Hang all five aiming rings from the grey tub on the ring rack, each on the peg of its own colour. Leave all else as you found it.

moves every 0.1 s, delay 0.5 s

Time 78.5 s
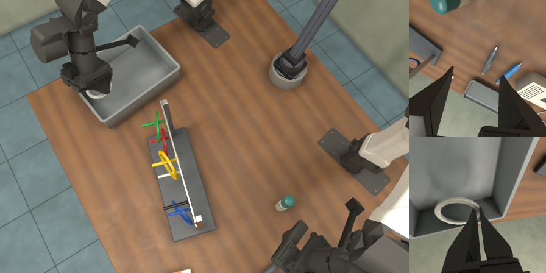C570 R440698349493591459580481444007 L552686252462593498567526430075

R524488452489488486500
R524491453489489486500
R524495456489490486500
R525499459489490485500
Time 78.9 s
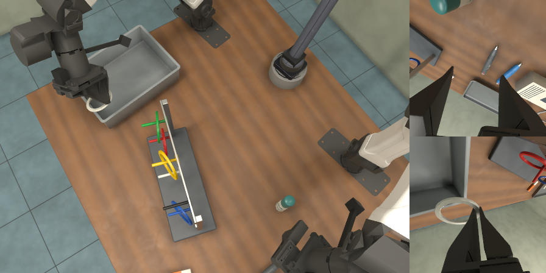C570 R447684333517580443583457464007 L552686252462593498567526430075

R524502460488489485500
R522503465489488486500
R522502471490488487500
R522500477492487488500
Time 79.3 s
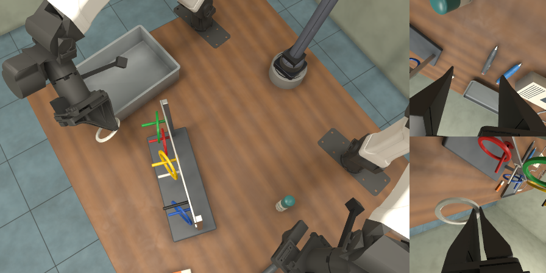C570 R455680314539565435578439485007 L552686252462593498567526430075

R522500483493487489500
R521501487494488490500
R521502491495490490500
R520498493494492493500
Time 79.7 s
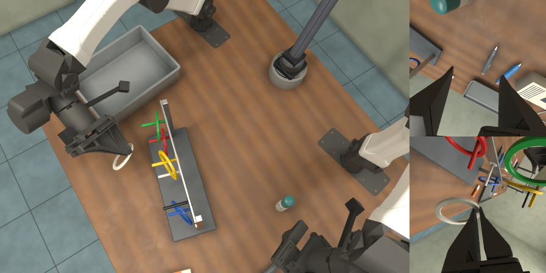C570 R464680300559546434565425506007 L552686252462593498567526430075

R519494496494494496500
R514493498495496498500
R509493500
R505489501
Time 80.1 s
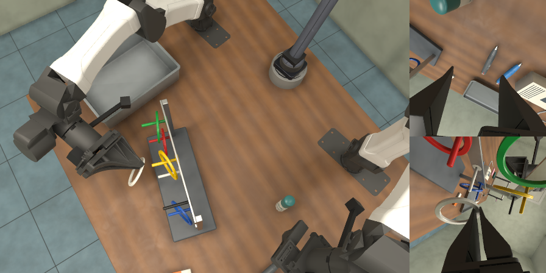C570 R472679294574531441553418524007 L552686252462593498567526430075

hold
hold
R503487500496499501500
hold
